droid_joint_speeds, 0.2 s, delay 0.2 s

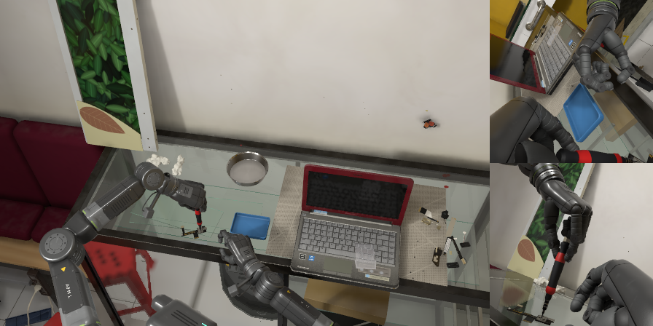R joints 46 31 -61 110 2 -22 72, 497 62 45, 38 72 -57, 62 26 74, 6, tips 17 32 106, 18 62 107, 7 44 75, -10 40 66, -21 39 60. L joints 102 40 -91 76 121 -64 -65, 567 145 123, 32 -3 -95, 3 100 -2, 3, tips 16 -34 124, 16 -59 125, 7 -45 63, -10 -43 56, -22 -42 51. Torso joints 371. Camera -336 -265 1422, 64 18 -75, 21 -98 -5

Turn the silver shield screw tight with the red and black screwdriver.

[-0.02, 0.00, 0.01, -0.01, -0.02, 0.02, 0.00, 0.94, 0.000, 0.000, 0.000, 0.000, 0.000, 0.000, 0.000, 0.000, 0.000, 0.000, 0.000, 0.000, 0.000, 0.000, 0.000, -0.07, -0.53, 0.08, -1.01, 0.27, -1.09, -1.37, 1.00, 0.000, 0.000, 0.000, 0.000, 0.000, 0.000, 0.000, 0.000, 0.000, 0.000, 0.000, 0.000, 0.000, 0.000, 0.000, 0.009]
